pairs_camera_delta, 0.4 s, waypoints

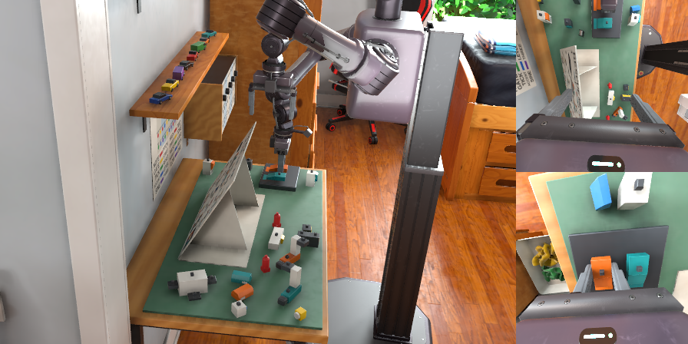R 84 -19 2091, -4 89 45, -16 44 -89, 34. L 40 -177 1733, -4 89 45, 97 13 -18, 110. Base. Camera 954, 4 -89 -45

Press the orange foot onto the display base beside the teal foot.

R: position x=+0 y=+12 z=+5 rotation rx=+0.0 ry=+0.0 rz=+0.1 grip=-6 | L: position x=+1 y=+0 z=+0 rotation rx=+0.1 ry=+0.0 rz=+0.0 | base forward=+0 left=+0 turn_left=+0.0
